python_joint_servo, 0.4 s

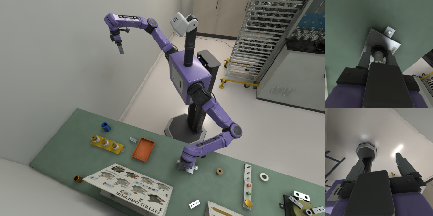R joints 156 56 51 86 0 -146 82, 451 -374 390, 0 0 -100, 0 -100 0, 94. L joints 135 132 53 122 -66 -132 20, 284 525 28, 0 0 -100, -42 -91 0, 44. Torso joints 747. Base. Camera 460 731 1021, -15 -57 -81, -94 34 -7
right.servo_j([2.718, 0.977, 0.897, 1.495, -0.003, -2.547, 1.433])
right.gripper.move(0.094)
left.servo_j([2.357, 2.299, 0.928, 2.126, -1.157, -2.298, 0.350])
left.gripper.move(0.044)
torso.move(0.747)
base.move(0.000, 0.000, 0.000)

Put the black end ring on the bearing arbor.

right.servo_j([2.719, 0.974, 0.896, 1.491, 0.000, -2.549, 1.434])
left.servo_j([2.351, 2.296, 0.932, 2.124, -1.158, -2.292, 0.344])
left.gripper.move(0.062)
torso.move(0.746)
